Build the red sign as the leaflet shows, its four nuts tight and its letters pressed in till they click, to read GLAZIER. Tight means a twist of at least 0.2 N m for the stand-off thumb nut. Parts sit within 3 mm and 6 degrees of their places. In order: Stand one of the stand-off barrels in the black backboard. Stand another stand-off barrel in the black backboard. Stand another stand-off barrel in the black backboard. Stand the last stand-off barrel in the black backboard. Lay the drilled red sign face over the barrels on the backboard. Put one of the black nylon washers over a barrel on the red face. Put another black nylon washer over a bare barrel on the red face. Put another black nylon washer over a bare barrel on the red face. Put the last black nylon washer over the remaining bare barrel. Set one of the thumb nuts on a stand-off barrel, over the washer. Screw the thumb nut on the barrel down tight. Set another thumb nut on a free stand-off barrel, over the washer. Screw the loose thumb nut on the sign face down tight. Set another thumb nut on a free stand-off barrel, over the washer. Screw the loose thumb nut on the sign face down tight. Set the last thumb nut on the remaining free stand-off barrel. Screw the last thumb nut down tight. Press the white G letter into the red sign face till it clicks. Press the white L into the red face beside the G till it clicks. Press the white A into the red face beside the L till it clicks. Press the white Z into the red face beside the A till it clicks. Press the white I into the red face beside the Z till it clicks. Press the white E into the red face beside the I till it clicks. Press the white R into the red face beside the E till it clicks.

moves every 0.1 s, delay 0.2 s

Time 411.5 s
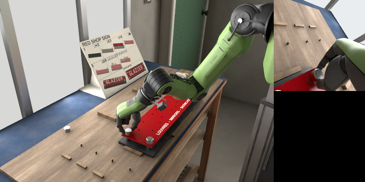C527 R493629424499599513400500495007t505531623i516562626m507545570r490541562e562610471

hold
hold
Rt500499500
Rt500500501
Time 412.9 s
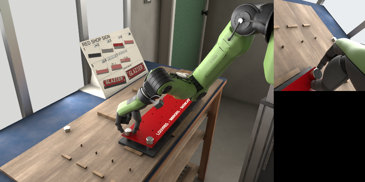C527 R494629424501600503401500513016t515525625i515569626m506544574r490540566e561610472

R501500502492511502500
R501500501494508501500
hold
hold
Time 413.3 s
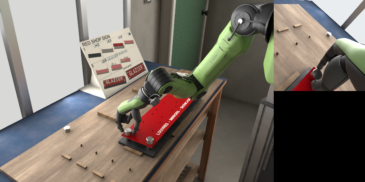C527 R494629424498600492404500529016t515525625i515569626m506544574r490540566e562609474

R500500500500500500500t501504500i500497500
Rt500507500i500494500
hold
Rt500501499i500494499
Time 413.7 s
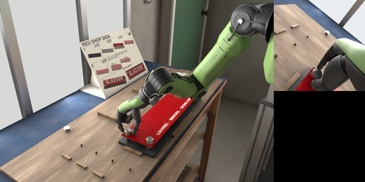C527 R494629424497600491405500531013t515527625i515566626m506544574r490540566e562609474

Rt500504499i500497500
R499500500t501509498i501494498m500500499r500500499
Rt501515497i501490497m500500497r500500497
Rt501518495i502487496
